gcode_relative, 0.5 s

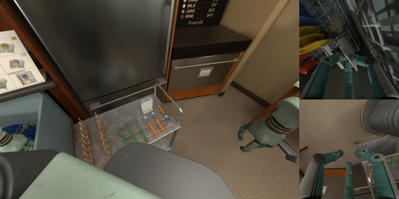R 402 -289 441, 0 0 -100, -1 100 0, 34, tips 0 -25 146, 22 12 146, -21 12 147. L 69 701 272, 3 3 -100, 74 -67 0, 2, tips 0 8 146, 9 -6 144, -7 -6 145. Base. Head 20 48. Camera 96 28 915, 63 23 -74, 34 -94 0

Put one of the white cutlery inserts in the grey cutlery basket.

T1 G91 G1 X0.0 Y0.1 Z0.0 A0.0 B0.0 C0.0 S34.2
T2 G91 G1 X2.5 Y3.2 Z-72.2 A-0.5 B1.0 C0.1 S0.0
